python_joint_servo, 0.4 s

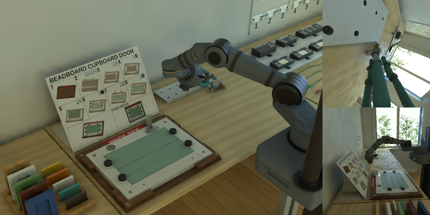R joints 20 -42 68 62 -82 98 -45, 661 -115 829, 3 -83 -56, 86 -27 43, 32. Torso joints 665. Base. Camera -551 1122 1906, 64 -50 -58, -62 -79 0
arm.servo_j([0.342, -0.730, 1.186, 1.080, -1.423, 1.719, -0.787])
arm.gripper.move(0.032)
torso.move(0.665)
base.move(0.000, 0.000, 0.000)

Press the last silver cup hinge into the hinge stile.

arm.servo_j([0.357, -0.721, 1.212, 1.079, -1.415, 1.686, -0.782])
